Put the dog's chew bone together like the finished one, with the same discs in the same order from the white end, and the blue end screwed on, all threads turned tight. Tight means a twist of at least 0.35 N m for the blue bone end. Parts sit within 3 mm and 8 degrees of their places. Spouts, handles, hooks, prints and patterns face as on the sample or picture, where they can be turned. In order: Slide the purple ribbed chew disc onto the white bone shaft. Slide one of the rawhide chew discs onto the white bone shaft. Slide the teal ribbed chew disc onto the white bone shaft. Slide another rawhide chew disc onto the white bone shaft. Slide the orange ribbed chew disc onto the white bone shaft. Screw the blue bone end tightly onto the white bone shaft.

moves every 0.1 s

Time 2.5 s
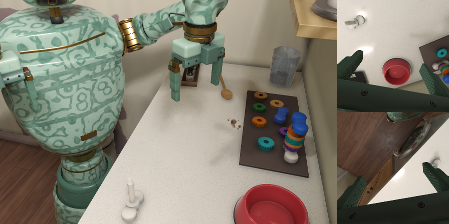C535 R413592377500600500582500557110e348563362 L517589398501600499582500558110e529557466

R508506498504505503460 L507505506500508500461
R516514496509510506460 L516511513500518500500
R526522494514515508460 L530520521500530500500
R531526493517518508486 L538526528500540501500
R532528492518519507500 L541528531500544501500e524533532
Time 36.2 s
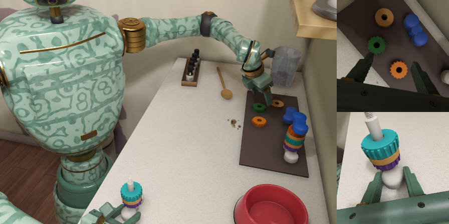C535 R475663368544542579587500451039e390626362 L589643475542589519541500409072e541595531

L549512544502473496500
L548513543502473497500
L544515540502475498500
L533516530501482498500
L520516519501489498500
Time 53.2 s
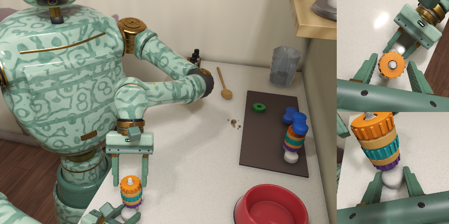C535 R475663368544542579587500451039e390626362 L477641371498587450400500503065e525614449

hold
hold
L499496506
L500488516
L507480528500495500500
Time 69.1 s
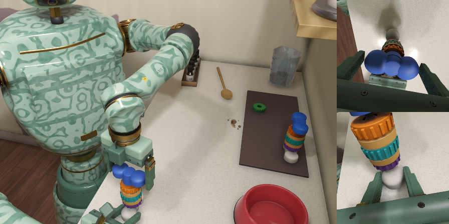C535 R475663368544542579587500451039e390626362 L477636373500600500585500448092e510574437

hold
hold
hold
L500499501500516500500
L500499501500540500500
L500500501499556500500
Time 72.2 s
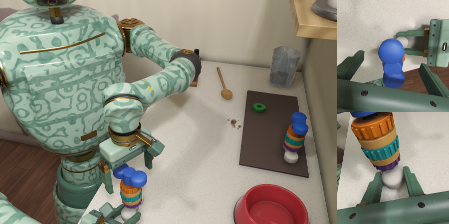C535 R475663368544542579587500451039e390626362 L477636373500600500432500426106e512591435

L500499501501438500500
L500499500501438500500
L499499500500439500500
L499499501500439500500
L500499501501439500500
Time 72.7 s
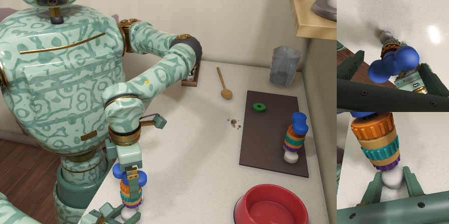C535 R475663368544542579587500451039e390626362 L477636373500600500537500407106e512581436

L500499501501439500500
L500499500500454500500
L499499501500478500475
L499500501
hold
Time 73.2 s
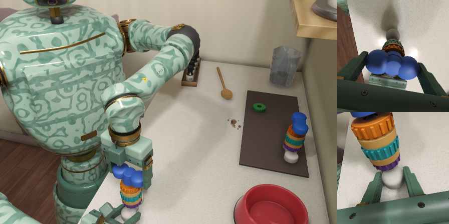C535 R475663368544542579587500451039e390626362 L477636373500600500586500448092e510575437

hold
hold
L500500501500516500500
L500500501500540500500
L500500501500556500500
L500500501500561500500
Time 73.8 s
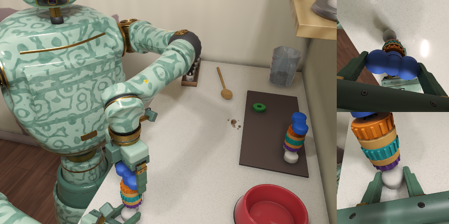C535 R475663368544542579587500451039e390626362 L477636373500600500551500414092e512580436

L500500501500562500500
L500500501500562501500
L500500501500561501500
L500500501500561501500
L499500500499561500500
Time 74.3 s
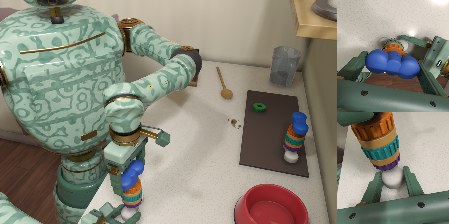C535 R475663368544542579587501451039e390626362 L478636373500600500445500417092e512591435

L499500500499561500500
L499500501499561500500
L500500501499562501500
L500500501499562501500
L499500500500561501500
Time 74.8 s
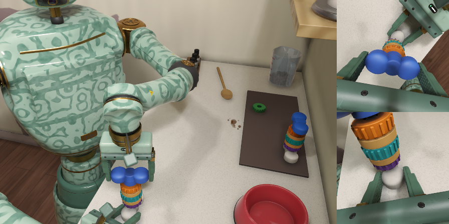C535 R475663368544542579587500451039e390626362 L478636373500600500400500503092e510601434

L499500500500545500500
L499500501500522501500
hold
hold
hold
hold
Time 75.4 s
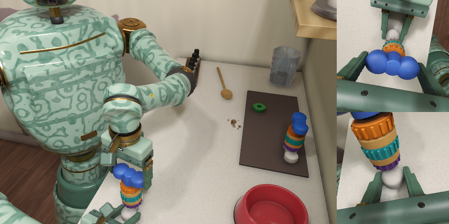C535 R475663368544542579587501451039e390626362 L478637373500600500415501553092e509604434

L499499501500499501514
hold
L500500501500500500500
hold
L500499500500494500500
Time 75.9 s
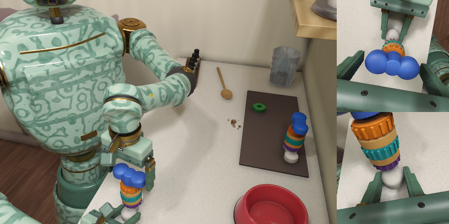C535 R475663368544542579587500451039e390626362 L477637373500600500415500552106e509604434

L500499500500473500500
L500499501501451500500
L500499501501440500500
L499499501500439500500
L499499501500439500500
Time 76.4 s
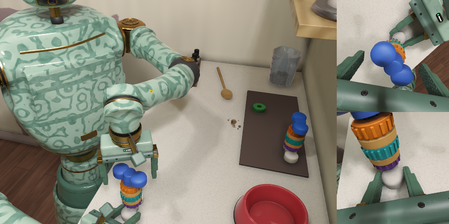C535 R475663368544542579587500451039e390626362 L477637373500600500404500474106e512596435

L500499501501439500500
L500499500501438500500
L500499500501438499500
L499499501500439499500
L499499501500439500500
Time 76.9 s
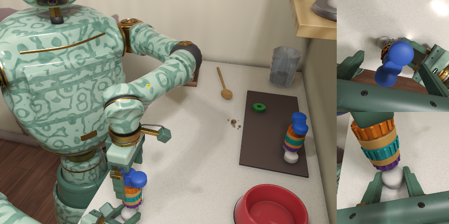C535 R475663368544542579587500451039e390626362 L477637373500600500482500402106e512585436

L500499501500439500500
L500499500501439500500
L499499500501439500500
L500499501500444500500
L500499501500466500500
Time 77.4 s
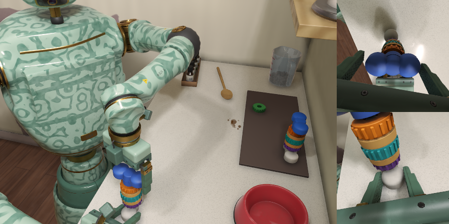C535 R475663368544542579587500451039e390626362 L477636373500600500579500439106e511576437

L500499501500488500475
hold
hold
hold
L500499501500506500500
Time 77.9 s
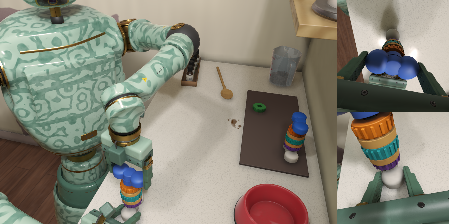C535 R475663368544542579587500451039e390626362 L477636373500600500585500448092e510575437

L500500501500527500500
L500500501500549500500
L499500501500560500500
L499500501500562500500
L499500501500562501500
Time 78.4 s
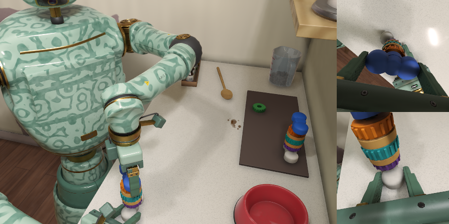C535 R475663368544542579587500451039e390626362 L477636373501600500520500402092e512583436

L500500501500561501500
L500500501500561501500
L500500501500561500500
L499500501500561500500
L499499501499561500500
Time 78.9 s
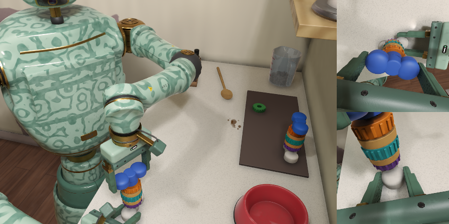C535 R475663368544542579587500451039e390626362 L478637373500600500421500439092e512594435

L499499501499562500500
L500500501500562501500
R500499501500500500500 L500500500500561501500
L499500500500555501500
L499499501499534500500
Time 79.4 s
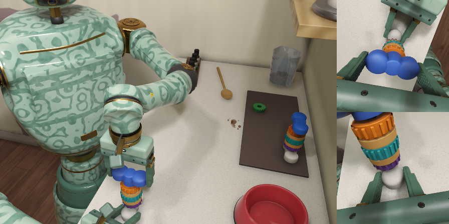C535 R475663368544542579587501451039e390626362 L478637373500600500410500543092e509603434

L499499501499512500514
L499499501500502501500
hold
hold
L500500501500494500500
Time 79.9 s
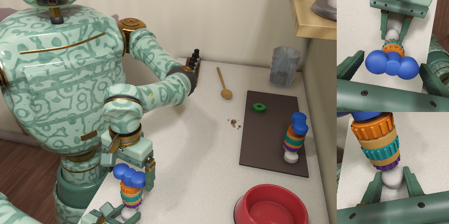C535 R475663368544542579587500451039e390626362 L477637373500600500415500553106e509604434

L500500501500472500500
L500499501500451499500
L500499500501440499500
L499499500501438500500e504483502
L500499501500438500500
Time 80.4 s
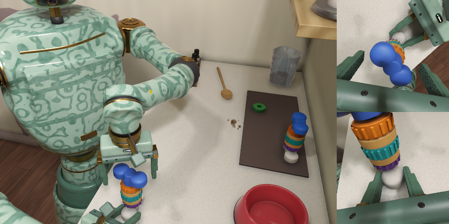C535 R475663369544542579587500451039e390626362 L477637373500600500404500473106e511596434

L500499501500439500500
L500499501501439500500
L499499500501439500500
L499499500501439499500
L500499501500439499500
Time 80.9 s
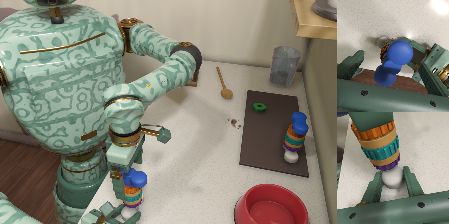C535 R475663369544542579587500451039e390626362 L477637373500600500471500404106e512586435

L500499501500439500500
L500499501500439500500
L499499501501438500500
R499499500 L499499501501444500500
L500499500500466500500
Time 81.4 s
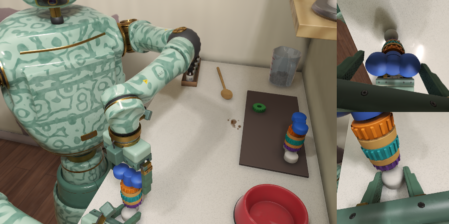C535 R475663369544542579587500451039e390626362 L477637373500600500579500439106e511576436

L500500500500488500475
hold
hold
hold
L500499501500506500500
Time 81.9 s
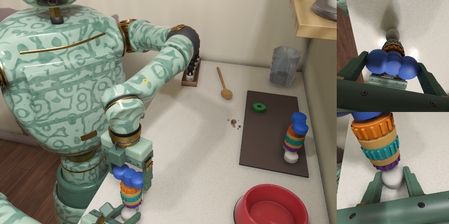C535 R475663368544542579587500451039e390626362 L477637373500600500585500447092e510575436

L500500501500527500500
L500500501499549500500
L500500501499559500500
L500500501500560500500
L500500501500554500500
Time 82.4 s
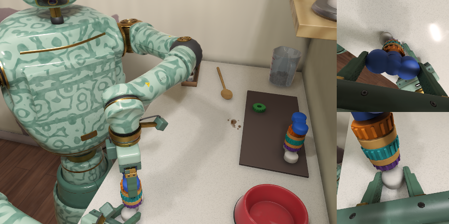C535 R475663368544542579587500451039e390626362 L477637373500600500511500401092e512583436

L500500501500547500500
L499500501500540500500
L499500501500535500500
L500499501500533500500
L500499501500532501500
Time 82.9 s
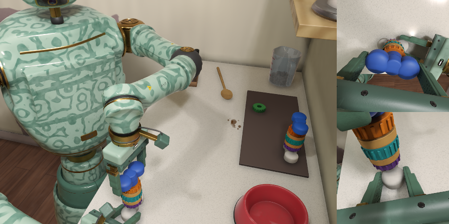C535 R475663368544542579587500451039e390626362 L477637373500600499445500416092e513591435

L500499501500532500500
L499500500500533500500
L499500500500533500500
L500499501500532500500
L500499501500532500500
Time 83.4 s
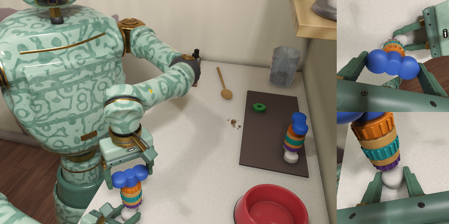C535 R475663368544542579587500451039e390626362 L477637373500600500408500462092e512596435

L500499501500533500500
L499499501500533500500
L499500501500533500500
L499499501499532500500
L500499500500532501500
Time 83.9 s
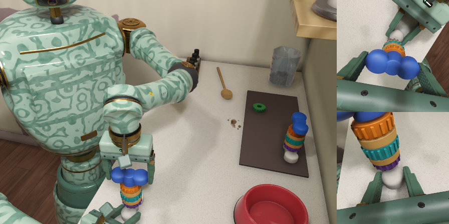C535 R475663368544542579587500451039e390626362 L477637373500600500402500521092e510601434

L500499500500533501500
L499500501500530500500
L499499501499518500500
hold
R500499501
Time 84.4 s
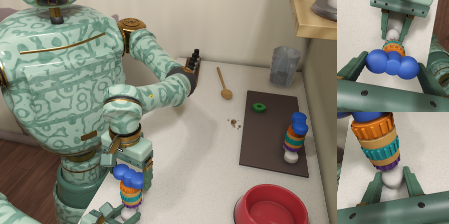C535 R475663368544542579587500451039e390626362 L477637373500600500415500552092e509604434

hold
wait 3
L500499502
hold
hold
hold
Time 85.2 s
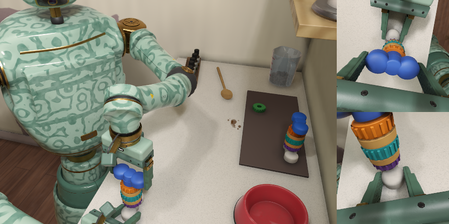C535 R475663369544542579587500451039e390626362 L478637373500600499415501552092e510605434

L499499500501500500514
hold
hold
hold
L500499501500495500500
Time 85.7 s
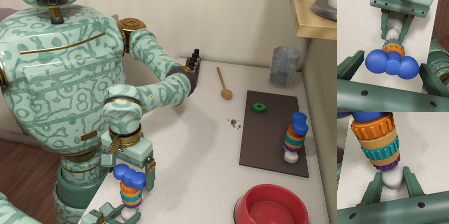C535 R475663368544542579587500451039e390626362 L477637373500600500414500552106e509604434

L500499501500473500500
L499499501500451500500
L500499501500440500500
L500499501500439500500
L500499500501439500500
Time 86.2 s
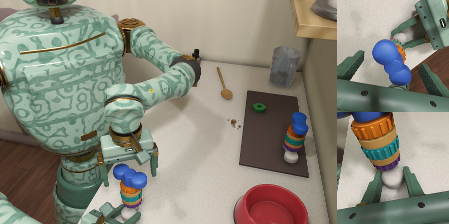C535 R475663368544542579587500451039e390626362 L478637373500600500407500463106e512596435

L499499500501438500500
L499499500501438499500
L500500501500439499500
L500499501500439500500
L500499501500439500500
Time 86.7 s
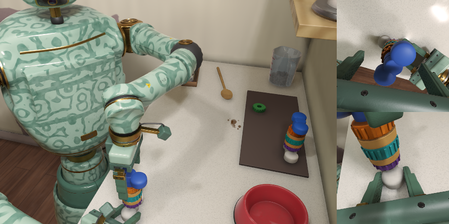C535 R475663368544542579587500451039e390626362 L478637373500600500493500400106e513586436

L500499501501439500500
L499499501501439500500
L499499500501439500500
L500499500500444500500
L500500501500466500500
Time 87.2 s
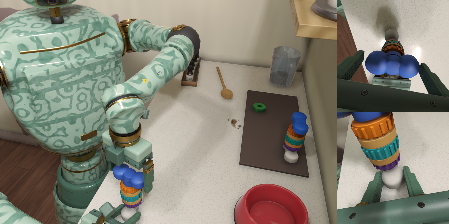C535 R475663368544542579587500451039e390626362 L478637373500600500583500444106e511576437

L500499501500488500475
hold
hold
hold
L499500501500503500500
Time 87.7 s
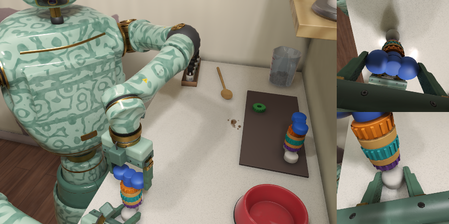C535 R475663368544542579587500451039e390626362 L478637373500600500585500447092e510575437

L499500501500515500500
L499500501500527500500
L500500501500532500500
L500500501500533500500
L499500501500533501500
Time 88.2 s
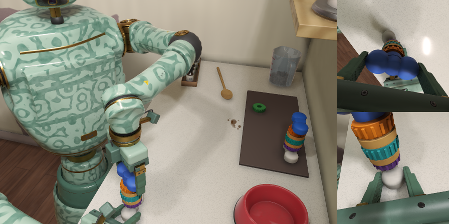C535 R475663368544542579587500451039e390626362 L478637373500600500549500413092e512579436

L499500501500533501500
L499500501500533500500
L499500501500533500500
L499500501500532500500
L500499501500532501500
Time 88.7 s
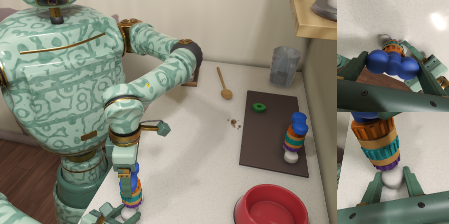C535 R475663369544542579587500451039e390626362 L477637373500600499491500400092e513585436

L500499501500533501500
L500499501500533500500
L499500501500533500500
L499500501500533500500
L499499501500533500500
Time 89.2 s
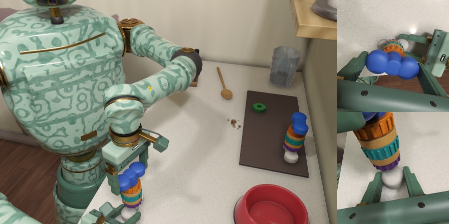C535 R475663369544542579587500451039e390626362 L478637373500600500436500423092e513591435

L499499501500533500500
L499499501500533500500
L499500501500532500500
L499499501500532500500
L500499501500533500500
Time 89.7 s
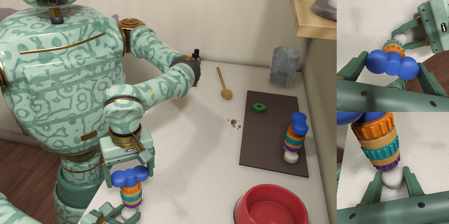C535 R475663369544542579587499451039e390626362 L477637373500600500404500473092e512596435

L500499501500533500500
L500499502500533500500
L500499501500533500500
L500500501500533500500
L499500501500532500500
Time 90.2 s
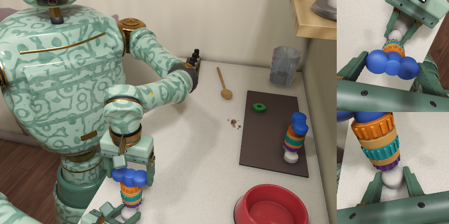C535 R475663369544542579587500451039e390626362 L478637373500600500405500533092e510602434

L499500501500529500500
L499500501500518501500
hold
hold
L500499501500500500514
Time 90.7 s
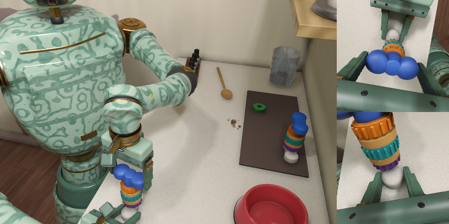C535 R475663369544542579587500451039e390626362 L478637373500600500415501552092e510604434

hold
hold
L499500501
hold
L500500501501484500500
L500499501501460500500
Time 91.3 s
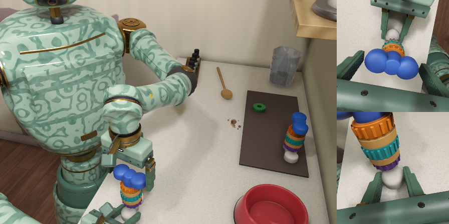C535 R475663368544542579587500451039e390626362 L477637373500600500411500546106e510603434

L500499500500444500500
L499499500500439500500e505484502
L500499501500439500500
L500499501501439500500
L500499501501438500500
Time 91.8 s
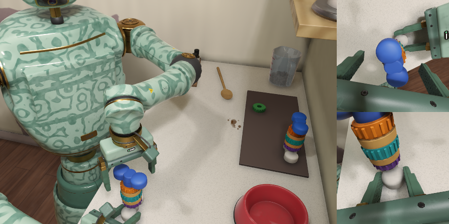C535 R475663368544542579587500451039e390626362 L478637373500600500417500444106e513594435

L499499500501438499500
L500499500500439499500
L500499501500439500500
L500499501500439500500
L499499501501439500500
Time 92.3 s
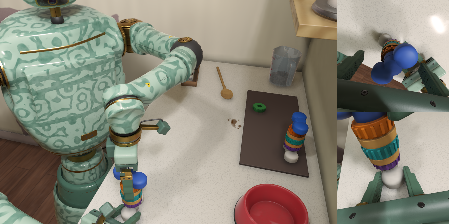C535 R475663368544542579587500451039e390626362 L478637373500600500515500401106e513583436

L499499500501439500500
L500499500501439500500
L500499501500454500500
L500499501500478500475
hold
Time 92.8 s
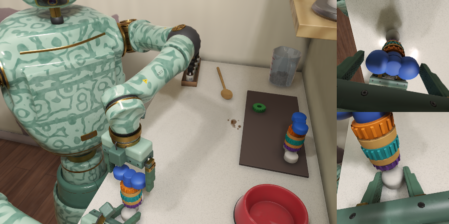C535 R475663368544542579587500451039e390626362 L478637373500600500585500448106e511575437

hold
hold
hold
L499500501500509500500
L499500501500522500500
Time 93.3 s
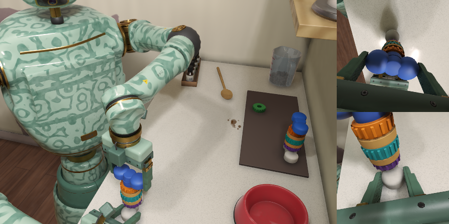C535 R475663368544542579587500451039e390626362 L478637373500600500580500440092e511576437

L499500501500530500500
L499500501500533500500
L499499501500533501500
L499499501500533501500
L499500501500533501500
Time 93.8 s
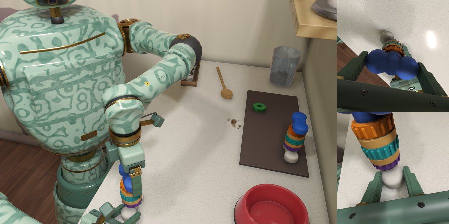C535 R475663368544542579587500451039e390626362 L478637373500600500533500406092e512582436

L499500501500533501500
L499499501500533501500
L499499501500533500500
L499499501500489500500
hold
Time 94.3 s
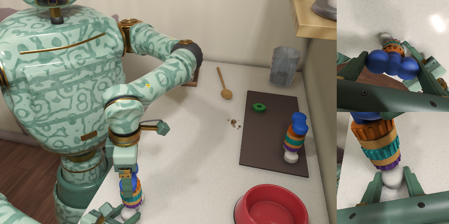C535 R475663369544542580588500452040e389626362 L477637373500600499511499401092e513586436

hold
hold
hold
L500499501501503500500
L500500501501506500500
